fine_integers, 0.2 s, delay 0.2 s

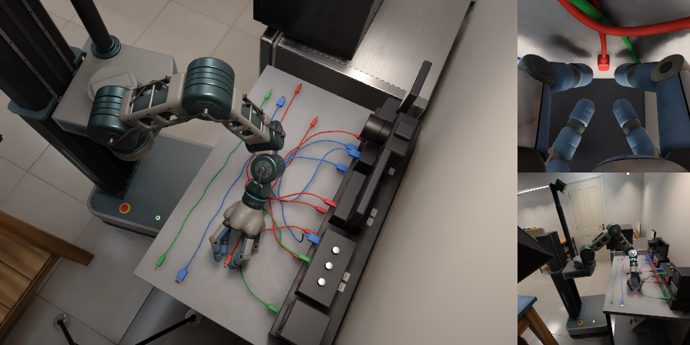R 482 -323 41, -17 -79 -59, 61 -56 57, 37, tips 0 -28 157, 28 0 157, 0 28 157, -28 0 158. Base. Camera 588 -470 1035, -9 37 -93, 96 27 2
48231,-32314,4121,21686,6460,-5484,3697,0,-2804,15742,2808,0,15748,0,2793,15715,-2802,0,15759,0,0,0

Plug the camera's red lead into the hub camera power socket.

48216,-32414,2786,21576,6466,-5484,3751,0,-2747,15683,2861,0,15741,0,2803,15709,-2835,0,15740,23,0,0
